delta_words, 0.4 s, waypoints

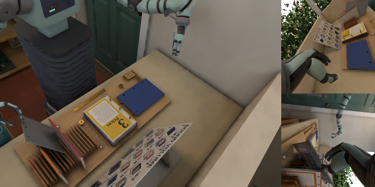R -398 681 371, 73 59 -35, 62 -36 70, 20, tips 13 23 104, 18 55 105, 4 56 106. L 222 581 739, 0 100 0, 7 0 100, 39, tips 12 -14 104, 18 -65 105, 4 -65 106. Base. Camera 858, 8 78 62, 99 -10 0

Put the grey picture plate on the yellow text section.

R right 18 down 24 away 1 tipaway 1 ccw 2 tipright 2 open 1t500500500 L right 0 tipaway 0 close 1t500500500i500500500m500500500 B500500500
